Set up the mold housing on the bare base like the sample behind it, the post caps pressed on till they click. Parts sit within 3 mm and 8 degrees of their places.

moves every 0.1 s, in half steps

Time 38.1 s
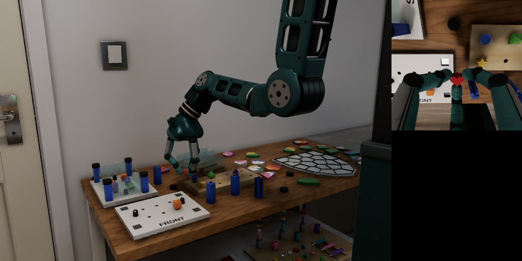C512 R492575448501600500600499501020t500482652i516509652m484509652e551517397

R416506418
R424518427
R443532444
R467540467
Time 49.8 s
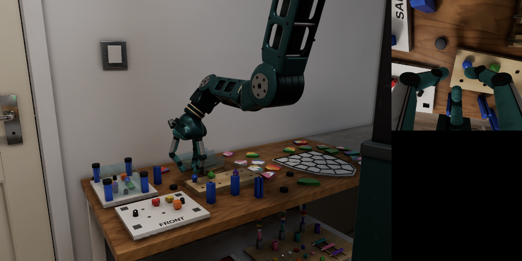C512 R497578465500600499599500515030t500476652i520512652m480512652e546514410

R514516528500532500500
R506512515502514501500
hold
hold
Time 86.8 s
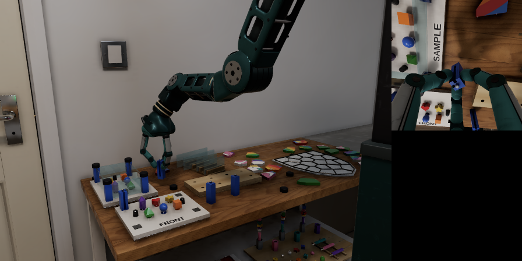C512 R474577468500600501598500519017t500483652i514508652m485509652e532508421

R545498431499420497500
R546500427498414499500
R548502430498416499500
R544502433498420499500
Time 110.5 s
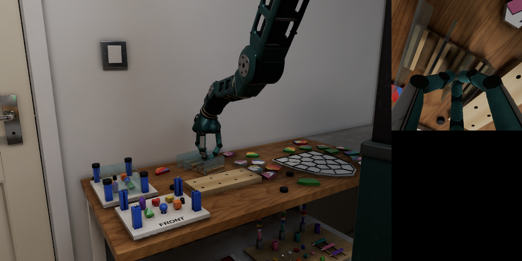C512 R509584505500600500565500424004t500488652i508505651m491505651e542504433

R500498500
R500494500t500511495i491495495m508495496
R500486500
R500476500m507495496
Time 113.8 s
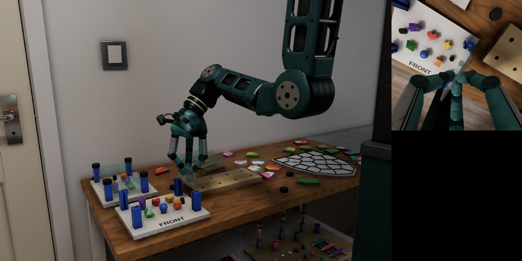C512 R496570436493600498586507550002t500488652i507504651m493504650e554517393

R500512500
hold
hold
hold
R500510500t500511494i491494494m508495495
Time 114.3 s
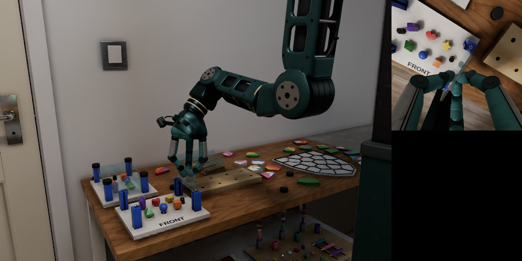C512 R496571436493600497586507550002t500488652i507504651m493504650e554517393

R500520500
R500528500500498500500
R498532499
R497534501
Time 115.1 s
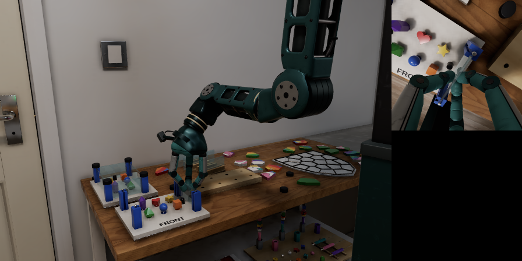C512 R496581436493600497586507551002t500488652i507504650m493504650e554517394

hold
hold
R500502500t500505497i495497497m504497498
R500504500t500499500i499500500m501500500
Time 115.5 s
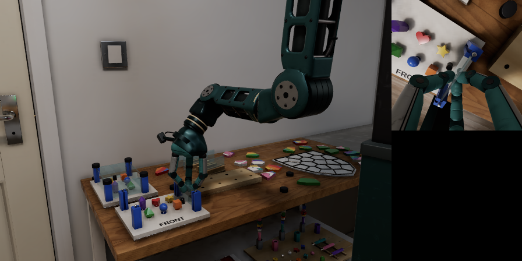C512 R496582436493600497586507551003t500488652i507504651m493504650e554517394

Ri501500500m499500500
Rt500499500i502501500m498501500
R500500500t500499500i502501500m498501500
R500498500t500499500i502501500m498501500
R500492500i502501500
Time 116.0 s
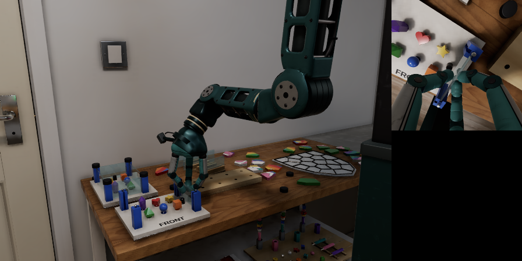C512 R496582436493600497586507551007t500485653i509505651m491505651e554517394

R500484500
R500476500i502501500m498501500
R501468503500502500500t500499500i503501501m498501501
R502460511500508500500m497502502
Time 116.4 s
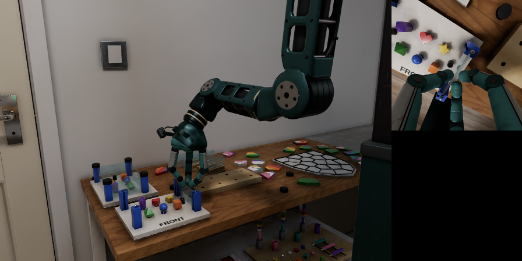C512 R496579436493600498586507551010t500485653i511506651m489506651e554517394

R505458529500518500500i502501501
R509468560501536498500i502501501m498501501
R515484592499552497500
R518494614499566497500
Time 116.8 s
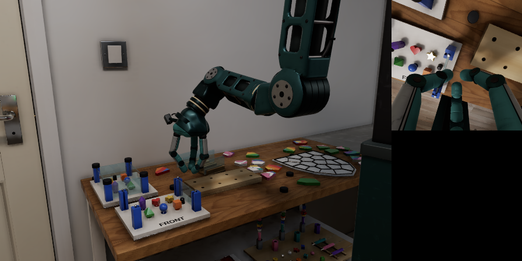C512 R498571448494600499595506529014t500484653i513508652m487508652e553517397

R519498627501576498500
R522500632503580499500
R521500634503578499500
R521500634503578499500
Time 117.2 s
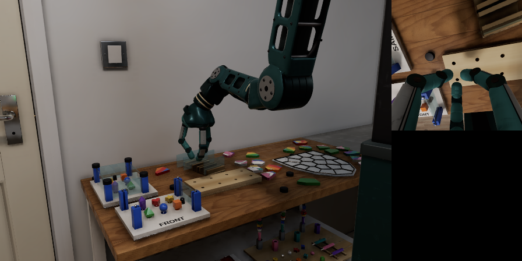C512 R501571471495600501598506482015t500484653i514508652m487508652e549515409

R520500632504578501500
R518502619504572501500
R515504603504560501500
R511516572504542501500
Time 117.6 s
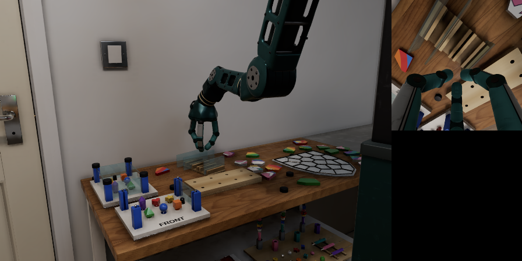C512 R505571497496600504576506435015t500484653i514508652m486508652e545510423

R506526542504524499500
R503522516
hold
R500502500500500500500
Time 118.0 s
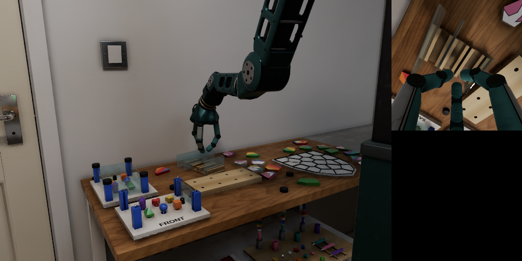C512 R507575505496600507565507424015t500484653i514508652m486508652e543508427

R500500500
hold
B501500500
B510500500
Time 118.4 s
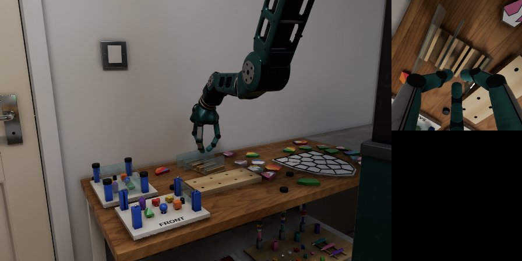C512 R507575505496600506565507424015t500484653i514508652m486508652e543508427

B523500500
B533500500
B531500500
B519500500
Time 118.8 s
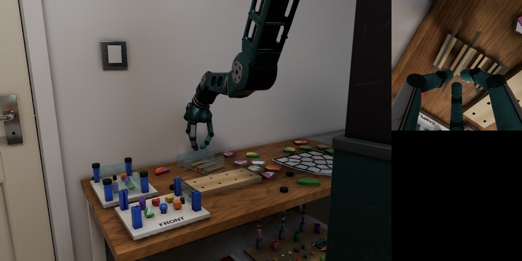C512 R500575513496600506565507424015t500484653i514508652m486508652e536508435

hold
hold
hold
hold
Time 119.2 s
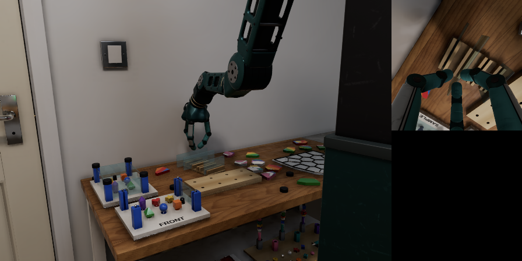C512 R499574514496600507565508424015t500484653i514508652m486508652e535508436

hold
hold
hold
hold
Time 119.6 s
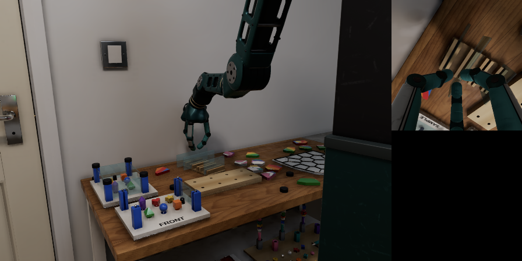C512 R498576515496600506565507424015t500484653i514508652m486508652e535508436

hold
hold
R495502515
R490504528
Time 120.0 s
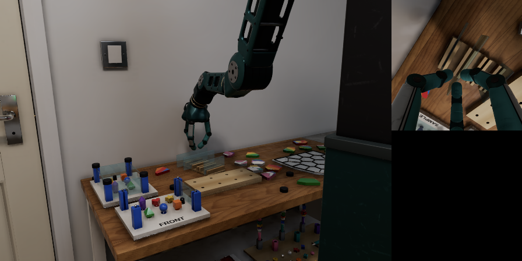C512 R499575514496600507565507424015t500484653i514508652m486508652e535508437

R489508532
R495512521
R498508512
hold
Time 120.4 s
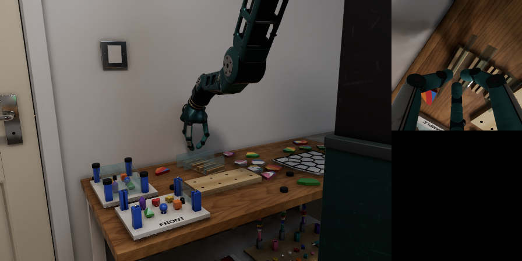C512 R497577520496600506565507424015t500484653i514508652m486508652e533504443

hold
hold
R496506501
R496512501
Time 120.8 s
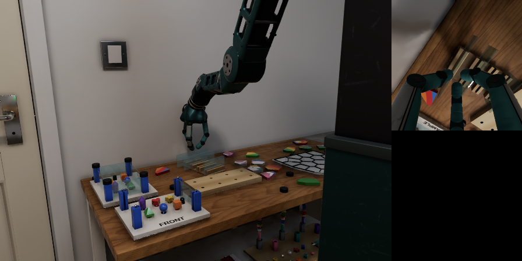C512 R497577520496600506565507424015t500484653i514508652m486508652e533504443

R496522501
R498530499
R500528500
R500522500
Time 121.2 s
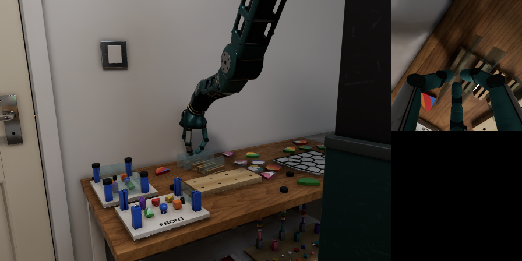C512 R496582520496600506565507424015t500484653i514508652m486508652e532502446

R502512501
R500504500
hold
hold
Rt500505500i496498500m504498500
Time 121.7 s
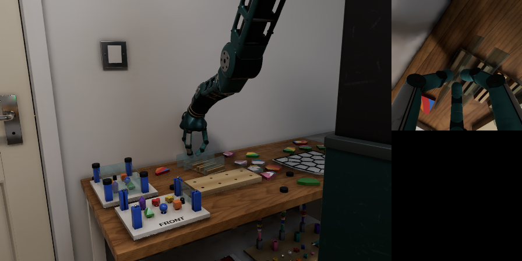C512 R496584520496600506565507424015t500484653i514508652m486508652e531501446

hold
Ri496498500m504498500
Rt500503498i496498498m504498498
Rt500507496i492495495m509495495
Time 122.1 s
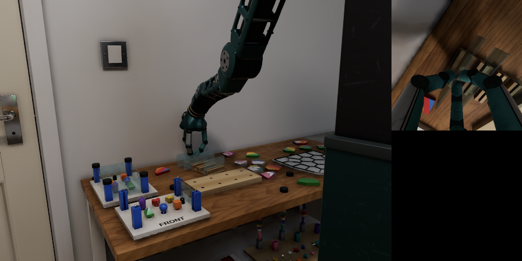C512 R496584520496600506565507424007t500488653i510506652m490506653e531501446

Rt500510494i488493492m513492491
R500498500
R500494500t500511495m510494494
R500486500i491495494m510494494
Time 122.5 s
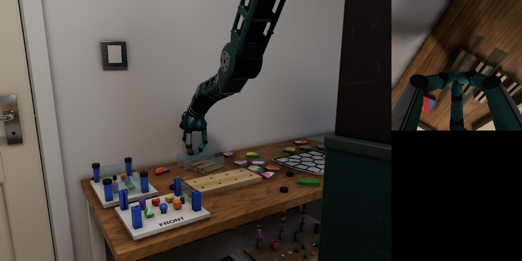C512 R496584520496600506565507424002t500488652i507504650m493504650e531502446

R500474500
R499462497
R499450496
R498448489500488500500
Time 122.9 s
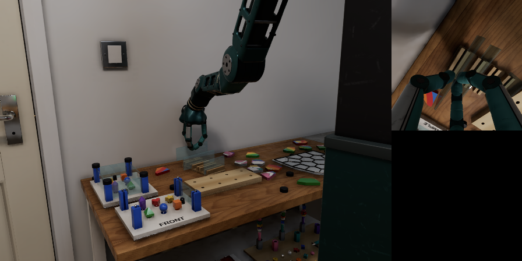C512 R496576520496600507565507424002t500488652i507504650m493504650e533504443

R498458480501468498500
R498470474501450496500
R498476470501440496500
R495480465503432497500
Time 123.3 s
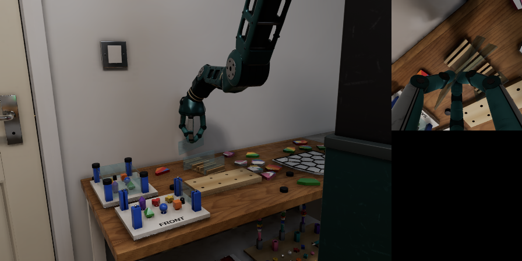C512 R496570516496600507582507443002t500488652i507504650m493504650e535506440

R495484458504426495500
R496490452502420494500
R494492449502416494500
R493492447502412494500
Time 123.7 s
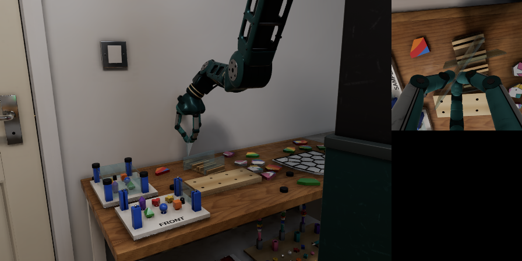C512 R495567505496600507600504501002t500488652i507504650m493504650e536507439

R494492445503406492500
R494492443503404492500
R493494440503404492500
R493494440510414495500
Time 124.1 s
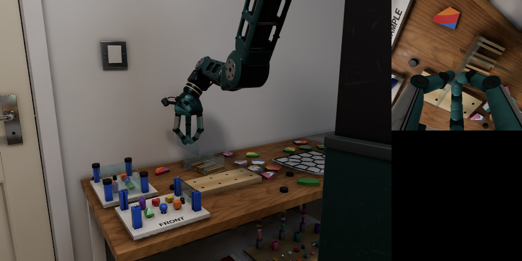C512 R494565494496600508578498563002t500488652i507504650m493504650e534507439

R496494444525430500500
R498496444539442505500
R497496442547442506500
R497496442550436503500
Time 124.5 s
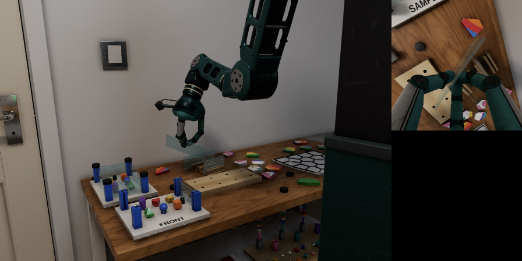C512 R492564483486595528542480589002t500488652i507504650m493504650e537513423

R497496448547432497500
R497496454543430492500
R498496457539430486500
R497498459536428483500
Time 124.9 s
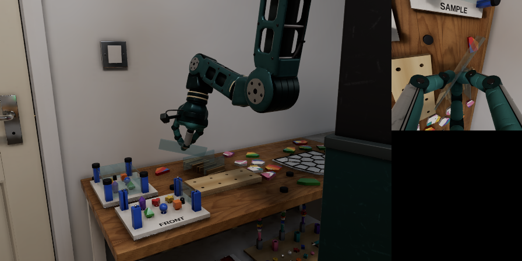C512 R492563474473585545501453588002t500488652i507504650m493504650e544517408

R497496461533426478500
R497496461530426474500
R497496461529424472500
R497496461528424469500
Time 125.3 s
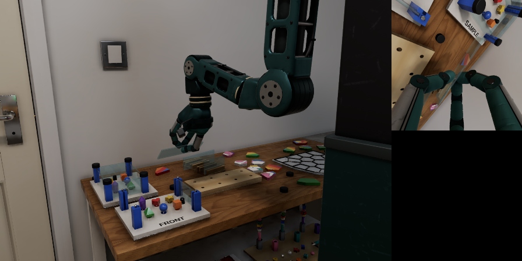C512 R491562465460579546446439558002t500488652i507504650m493504650e548517400

R495494460527422465500
R495494460524422462500
R495494460522422461500
R495494458518422460500
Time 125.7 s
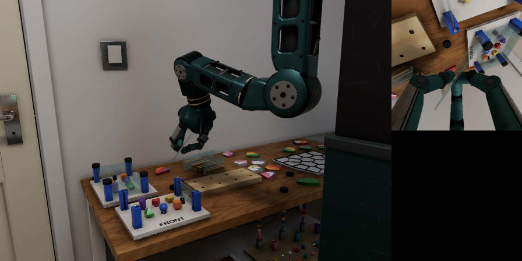C512 R490561457457582539415449514002t500488652i507504650m493504650e551517398

R495494454516422459500
R493494453514424458500
R492494451513424458500
R491492446509424456500
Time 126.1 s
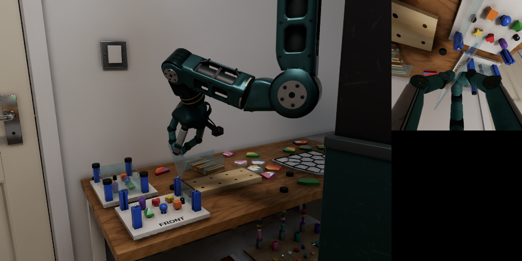C512 R489560446466591525414481454002t500488652i507504650m493504650e552517398

R490492444504424457500
R491492442500426458500
R491492440497426461500
R492494438496424463500
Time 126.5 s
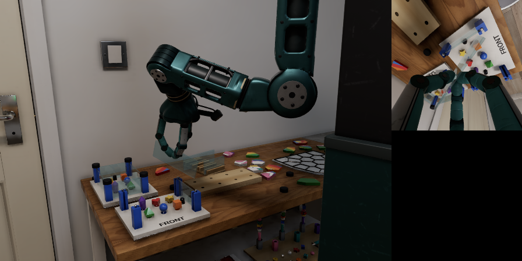C512 R488558436482597515442502419002t500488652i507504650m493504650e550517399

R492496438496420469500
R492500438496416475500
R493506440499410485500
R495516447501410492500
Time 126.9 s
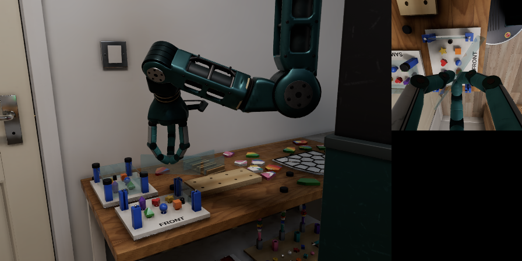C512 R486558421498600507506507400002t500488652i507504650m493504650e553517400

R499524455502414494500
R498532468501436496500
R499540478501464498500
R499536489498486499500
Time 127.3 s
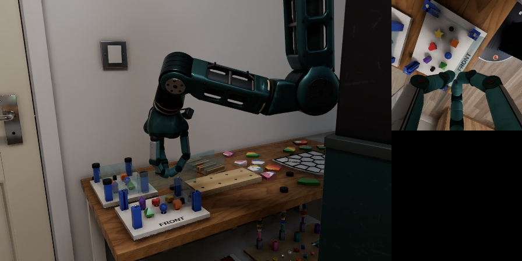C512 R486563414498600508548508413002t500488652i507504650m493504650e561517401

R499520496
hold
hold
hold
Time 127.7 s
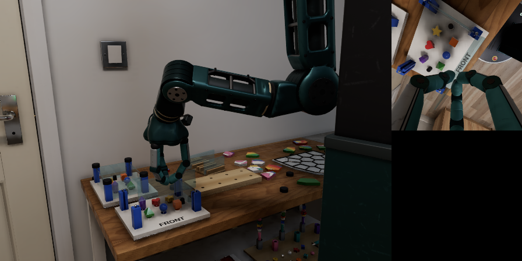C512 R486567413498600507551507414002t500488652i507504650m493504650e561517401

R500502500
R498506499
R496510501499500502500
R496512501
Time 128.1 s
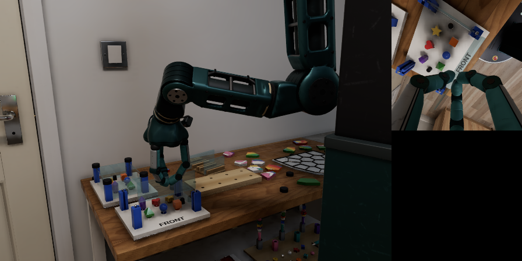C512 R485568413498600507551507414002t500488652i507504650m493504650e561517401

R499512502
R500512500
R500512500
R500512500
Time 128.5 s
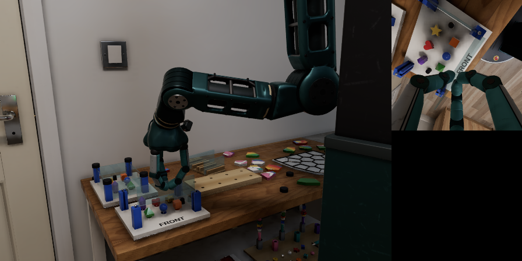C512 R485571413497600507551507414002t500488652i507504650m493504650e561517401

R500510500
hold
R500502500502500501500
hold
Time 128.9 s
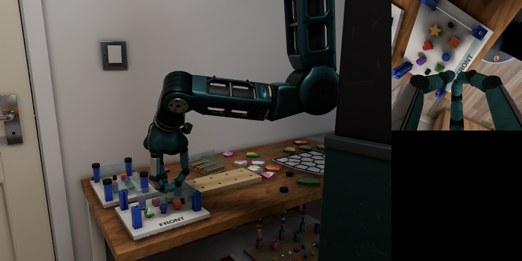C512 R485572413497600507551508414002t500488652i507504650m493504650e561517401

hold
R500508500
R500518500497500501500
R499526502
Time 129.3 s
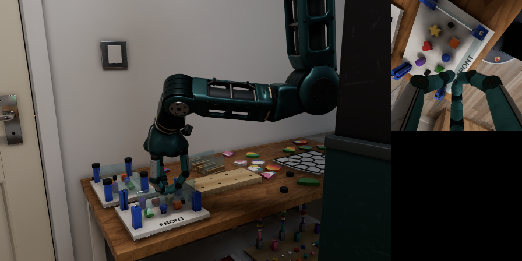C512 R485573413497600507551508414002t500488652i507504650m493504650e562517401

R501530503
R500530500
R500528500
R500522500
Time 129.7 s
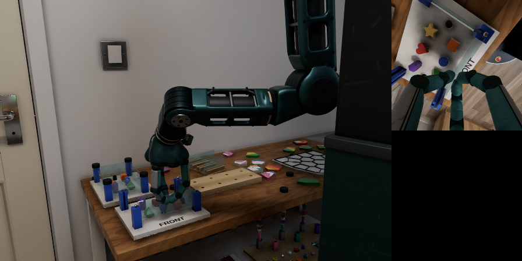C512 R485579413496600506551507414002t500488652i507504650m493504650e561517401

R500514500
hold
hold
hold
R500502500t500506497i496497497m505497497
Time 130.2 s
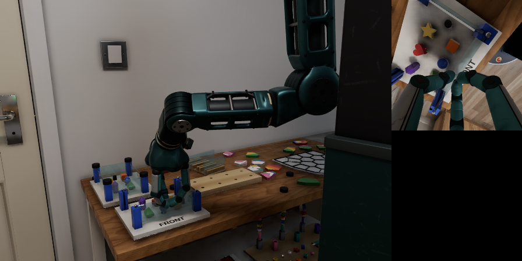C512 R485582414496600506551507414002t500488652i507504650m493504650e561517401

R500504500t500501500i499500500m501500500
R500504500t500499500i501500500m499500500
Rt500499500i501501500m499501500
R500500500t500498500i502501500m498501500
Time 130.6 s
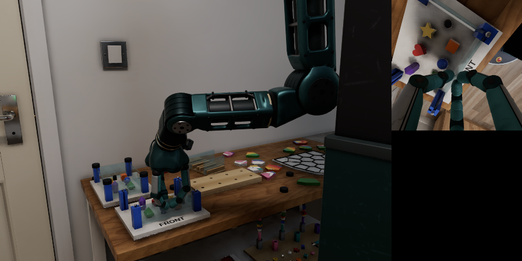C512 R485582414496600506551507414004t500486653i508505650m492504651e561517401

R500498500t500498499i502501500m498501500
R500492500i502501500m498501500
R500484500m498501500
R500476500i502501501m497502501
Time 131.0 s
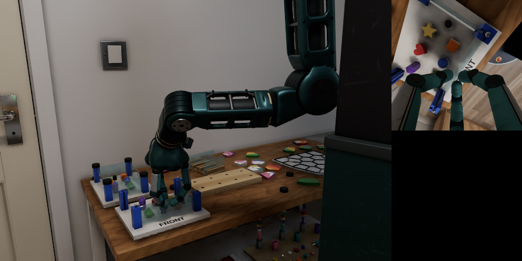C512 R485581413496600506551507414009t500484652i510506650m490506651e561517401

R499468502i503502501m497502501
R502462511500502500500i503502501
R507462530500504500500i502501502m498501501
R510472556498512499500
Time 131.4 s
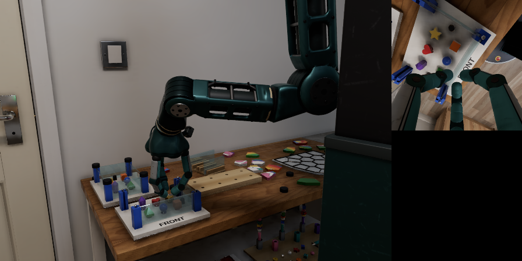C512 R485574415496600506550507414013t500484652i513507651m487507652e562516400

R514486583498520499500i501500501
R516494605498528499500
R521498617498530499500
R521500624498532499500
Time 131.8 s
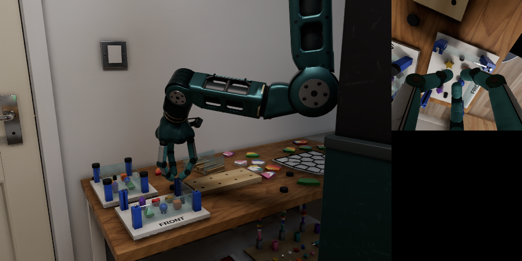C512 R489572436497600504534505406015t500484652i514508653m486508652e559517396

R521500624498532499500
R519500623500532500500
R519500623500530500500
R521500624500530500500
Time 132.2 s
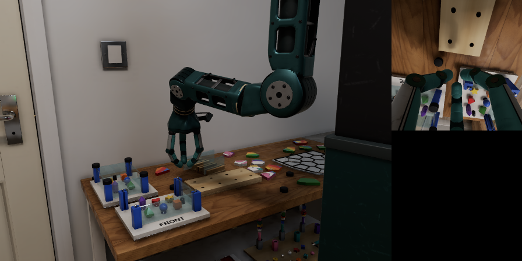C512 R493572461498600503513503401015t500484652i514508653m486508652e548517401

R521500624498532499500
R521498624498532499500
R519498623499532497500
R519500623499532497500
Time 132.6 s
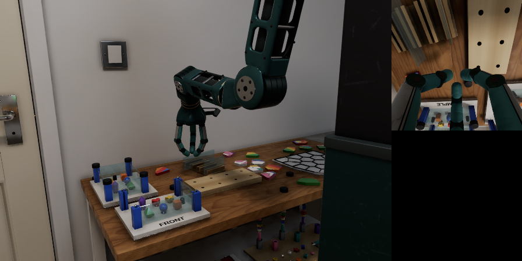C512 R497572486499600501490501400015t500484652i514508653m486508652e536515416

R519500621501530498500
R518504612500528500500
R515510596500524500500
R511522567501516498500
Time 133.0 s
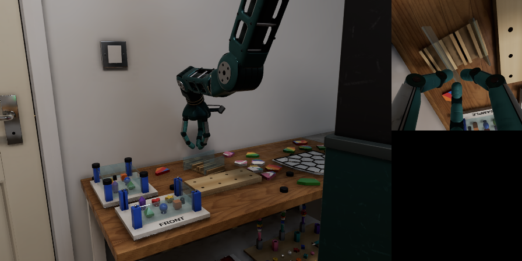C512 R501572507499600500472499404015t500484652i514508653m486508652e529507436

R507530536501508498500
R502524511
hold
R500500500
